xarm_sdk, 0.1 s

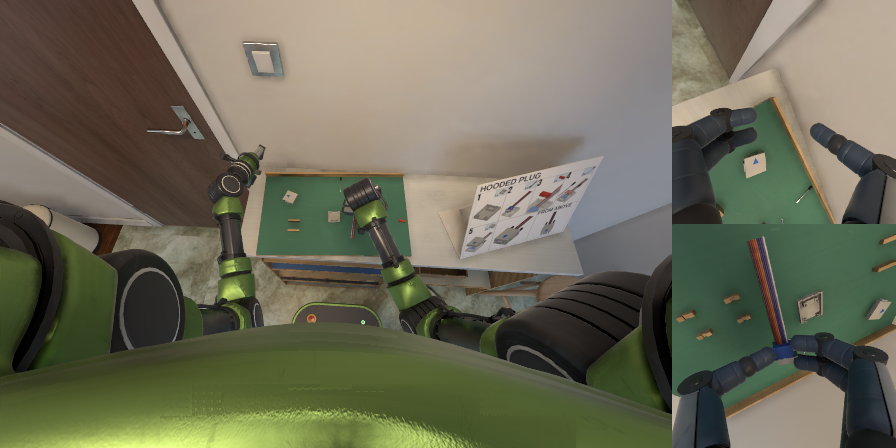R 484 -41 88, 30 30 -91, 10 93 34, 15, tips 0 -17 130, 12 15 131, -12 17 131. L 609 314 153, 57 10 -81, 76 -45 48, 53, tips 0 35 133, 12 -35 134, -12 -35 134. Camera 91 4 899, 39 2 -92, 6 -100 0
right.set_servo_cartesian([484.1, -41.3, 87.9, 159.2, 14.3, 168.6])
right.set_gripper_position(104)
right.move_thumb(0.0, -16.8, 130.1)
right.move_index(11.5, 14.8, 130.6)
right.move_middle(-11.5, 16.6, 131.5)
left.set_servo_cartesian([609.3, 313.8, 152.8, 149.5, -19.6, 70.5])
left.set_gripper_position(358)
left.move_thumb(0.0, 35.5, 132.7)
left.move_index(11.5, -34.7, 133.7)
left.move_middle(-11.5, -34.7, 133.7)

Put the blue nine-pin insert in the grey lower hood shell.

right.set_servo_cartesian([500.0, 11.4, 72.2, 158.7, 10.0, 172.0])
right.set_gripper_position(4)
right.move_thumb(0.0, -14.5, 129.3)
right.move_index(11.5, 12.9, 129.7)
right.move_middle(-11.5, 14.6, 130.7)
left.set_servo_cartesian([608.9, 313.7, 152.9, 149.5, -19.6, 70.5])
left.set_gripper_position(359)
left.move_thumb(0.0, 35.8, 132.3)
left.move_index(11.5, -34.6, 133.8)
left.move_middle(-11.5, -34.6, 133.8)
